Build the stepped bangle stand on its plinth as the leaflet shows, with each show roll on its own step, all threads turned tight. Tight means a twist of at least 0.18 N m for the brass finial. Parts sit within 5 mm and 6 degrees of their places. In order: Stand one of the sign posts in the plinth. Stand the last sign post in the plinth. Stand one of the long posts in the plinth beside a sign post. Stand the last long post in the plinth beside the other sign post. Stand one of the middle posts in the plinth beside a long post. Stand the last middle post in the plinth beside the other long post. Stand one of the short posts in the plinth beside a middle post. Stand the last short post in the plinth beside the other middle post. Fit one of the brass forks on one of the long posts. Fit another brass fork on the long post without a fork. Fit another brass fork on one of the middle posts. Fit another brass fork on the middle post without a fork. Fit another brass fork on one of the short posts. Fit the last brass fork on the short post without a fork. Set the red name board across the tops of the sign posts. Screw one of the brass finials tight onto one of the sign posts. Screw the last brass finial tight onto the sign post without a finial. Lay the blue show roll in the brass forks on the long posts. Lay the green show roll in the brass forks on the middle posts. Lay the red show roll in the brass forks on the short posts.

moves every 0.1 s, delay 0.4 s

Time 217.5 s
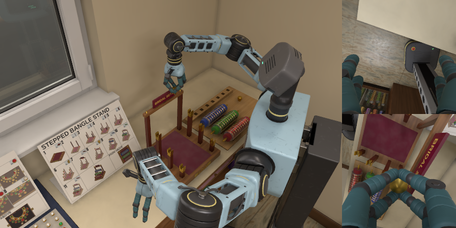C541 R500699516501600500405501533000t519494630i519505631m481506630r481493631e571664543 L479729397500600500544500590112t519566631i519434631m481434631r481566631e512646334

R462514494500489502500
R472512498500492502500
R483508501
R492505502501498502500
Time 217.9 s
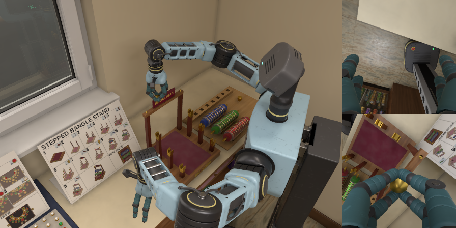C541 R481701505502600500401502513000t519494630i519505631m481506630r481493631e554663529 L478729396500600500544500590112t519566631i519434631m481434631r481566631e512646334

hold
hold
hold
hold
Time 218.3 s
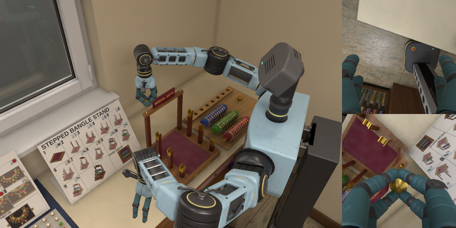C541 R471705504501600499400501503000t519494630i519505631m481506630r481493631e546664519 L478729396500600500544500590112t519566631i519434631m481434631r481566631e512646333

hold
R502499501
R503499502
hold
R504500502
R503500501
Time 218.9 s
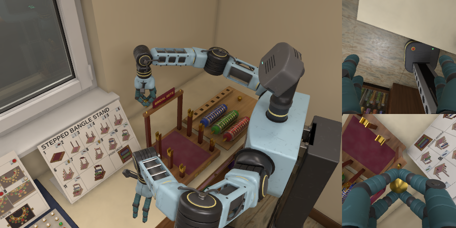C541 R471705504500600500400500503000t519494630i519505631m481506630r481493631e545665518 L479729396500600500544500590112t519566631i519434631m481434631r481566631e512646333

hold
hold
R501505494
R501510488
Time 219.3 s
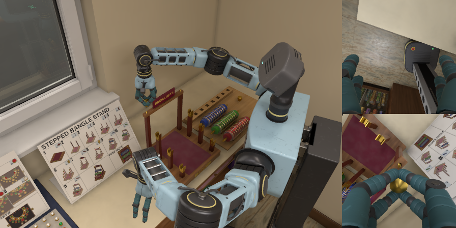C541 R471705505500600500400500503000t519494630i519505631m481506630r481493631e546665519 L479729396500600500544500590112t519566631i519434631m481434631r481566631e512646333

R501512488
R501509493
R502506498499500500500
R502505501
R502505501
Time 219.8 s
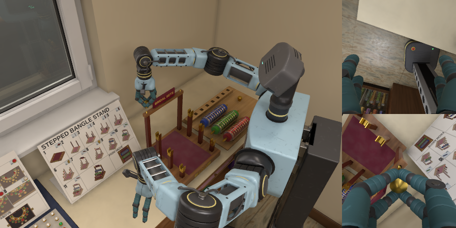C541 R471707503500600500400500503000t519494630i519505631m481506630r481493631e545665518 L479729396500600500544500590112t519566631i519434631m481434631r481566631e512646333

R502505501
R502505500
R502505500
hold
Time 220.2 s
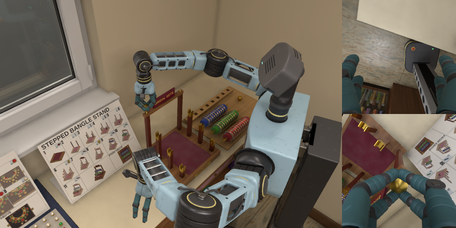C541 R471710501500600500400500503000t519494630i519505631m481506630r481493631e545667518 L479729396500600500544500590112t519566631i519434631m481434631r481566631e512646333

hold
hold
R502500501500523500500
R502500501500545500500
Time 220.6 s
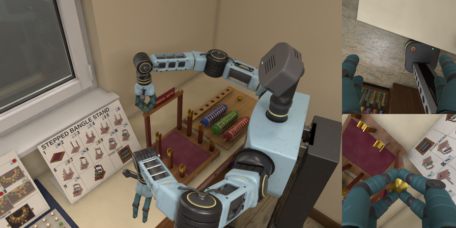C541 R471712501500600500400500503000t519494630i519505631m481506630r481493631e545668519 L479729396500600500544500590112t519566631i519434631m481434631r481566631e512646333

R502500501500563500500
R502500501500568500500
R502501500500570500500
R502501500500570500500
